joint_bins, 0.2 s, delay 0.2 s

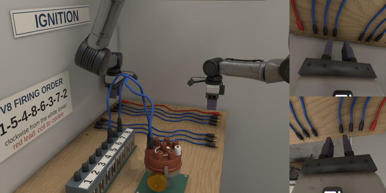R joints 8 15 -59 92 15 -86 151, 284 -40 100, -2 -2 -100, 100 -5 -1, 28. L joints -12 22 6 90 21 -80 79, 319 424 100, 2 3 -100, -100 9 -1, 28. Torso joints 641. Base. Camera -856 -17 560, 91 22 -35, 24 -97 0

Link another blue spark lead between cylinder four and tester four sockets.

129 126 128 123 127 130 128 77 130 127 127 125 126 130 128 77 128 128 128 128
